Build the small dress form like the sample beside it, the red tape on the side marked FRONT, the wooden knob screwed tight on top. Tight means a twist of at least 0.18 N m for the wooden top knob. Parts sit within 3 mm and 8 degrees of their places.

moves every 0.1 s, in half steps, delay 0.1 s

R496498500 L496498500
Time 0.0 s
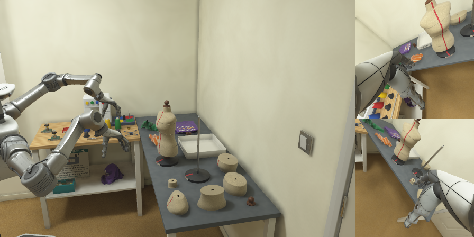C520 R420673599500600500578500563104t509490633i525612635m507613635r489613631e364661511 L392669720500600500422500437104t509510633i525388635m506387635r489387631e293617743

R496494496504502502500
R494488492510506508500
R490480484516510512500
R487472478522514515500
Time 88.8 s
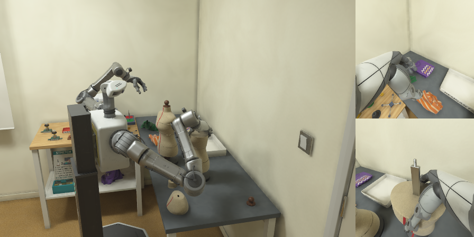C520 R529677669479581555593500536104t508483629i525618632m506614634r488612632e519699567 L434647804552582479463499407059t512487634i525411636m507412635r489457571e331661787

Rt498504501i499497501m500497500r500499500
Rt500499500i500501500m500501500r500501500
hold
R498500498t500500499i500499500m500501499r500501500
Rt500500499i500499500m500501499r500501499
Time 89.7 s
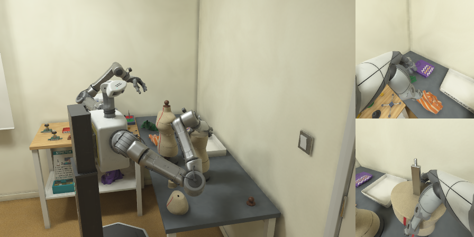C520 R529677669479581555593500537104t507477626i525624627m506621630r488619628e519700568 L434647804552582479463499407059t512487634i525411636m507412635r489457571e331661787

Rt499494497i500506496r501508494
Rr500507495
R500496496
R504478484
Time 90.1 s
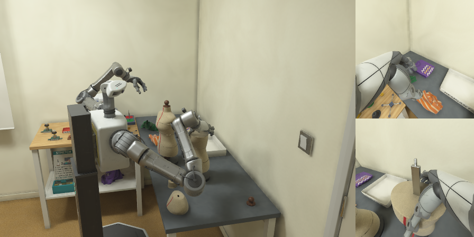C520 R529677669479581555593500537104t506469623i525632622m506631622r489631620e519700568 L434647804552582479463499407059t512487634i525411636m507412635r489457571e331661787

R509458470
R515436456
R519428446
R526452439500494504500
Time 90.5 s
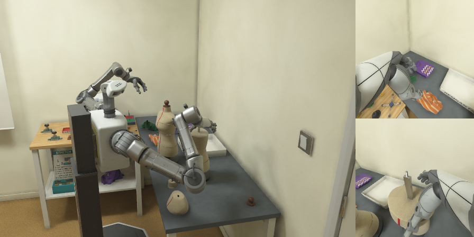C520 R531668663479581555593500536104t506470623i525632622m506631622r489632619e520694564 L434647804552582479463499407059t512487634i525411636m507412635r489457571e331661787

R531486441500490506500
R527516457500488506500
R515528476500492504500e482530486
R506522490e490524498
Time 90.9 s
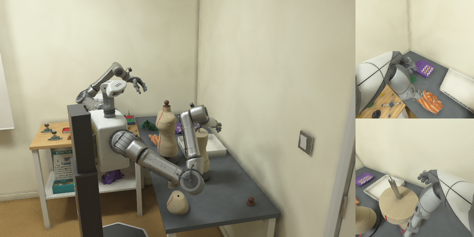C520 R537666653472580553590503543104t506470623i525632622m506631622r489632619e516692557 L434647804552582479463500407059t512487634i525411636m507412635r489457571e331661787

R500508496
R498500498498500500500
hold
hold
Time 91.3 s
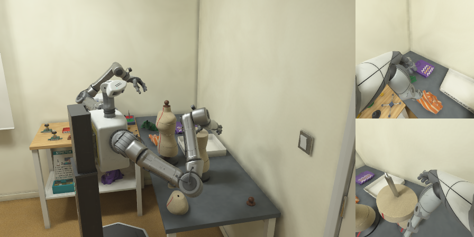C520 R537668652471580553590504543104t506470623i525632622m506631622r489632619e515695557 L434647804552582479463499407059t512487634i525411636m507412635r489457571e331661787

B499500499
B493498490
B482494475
B470490457
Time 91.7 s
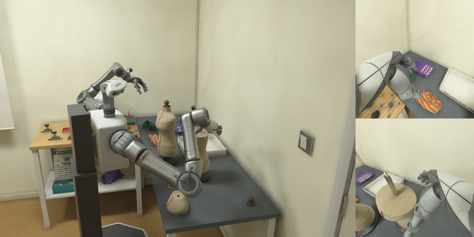C520 R536668649472580553591504542104t506470623i525632622m506631622r489632619e514694555 L436648803552583477461499408059t512487634i525411636m507412635r489457571e331661787

B460487443
B454485434
B452485434
B456487438
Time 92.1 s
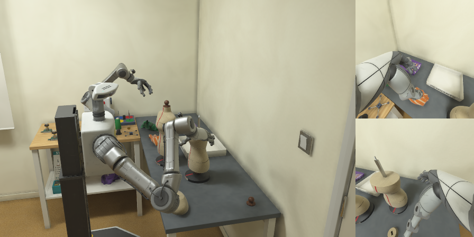C520 R520668613481580557596504526104t506470623i525632622m506631622r489632619e486694527 L446647781548582470447500415059t512487634i525411636m507412635r489457571e340661784

B464489449
B476492464
B489496483
hold
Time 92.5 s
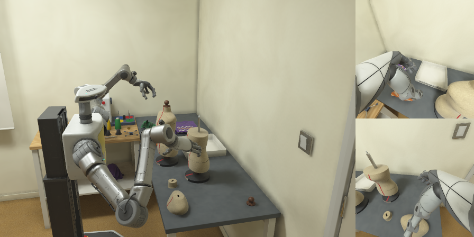C520 R503668588489580559599504513104t506470623i525632622m506631622r489632619e455695505 L452647764543583464436500423059t512487634i525411636m507412635r489457571e349661780

hold
hold
hold
hold
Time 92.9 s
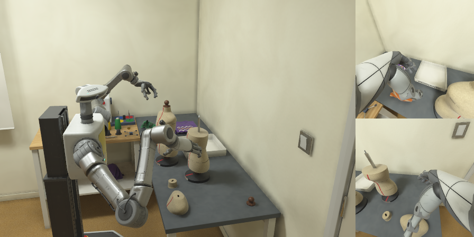C520 R504668588489580559599504513104t506470623i525632622m506631622r489632619e454695504 L454648765543583463436499423059t512487634i525411636m507412635r489457571e350661780

hold
hold
R500522496t500501501i500498501m500500501r500498501
R502548492500498500500t501506503i500495504m500496504r500495504
